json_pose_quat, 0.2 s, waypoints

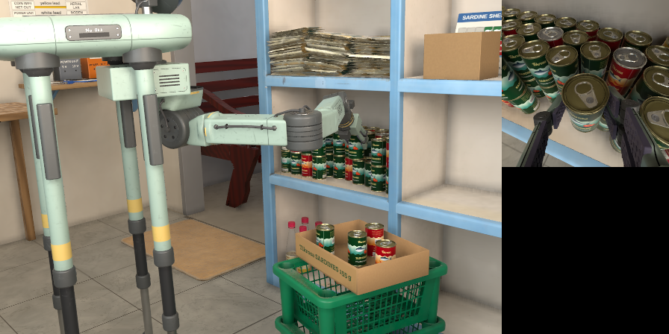R 864 75 631, 63 47 -61, 60 -80 0, 52. Base. Camera -229 -1435 984, 41 88 -23, 90 -43 -5
{"arm": {"position": [0.864, 0.075, 0.631], "rotation": [0.138, -0.852, -0.283, -0.417], "gripper": 0.052}, "base": [0.000, 0.000, 0.000]}

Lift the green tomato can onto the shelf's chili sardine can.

{"arm": {"position": [0.872, 0.082, 0.631], "rotation": [0.141, -0.851, -0.288, -0.416], "gripper": 0.043}}
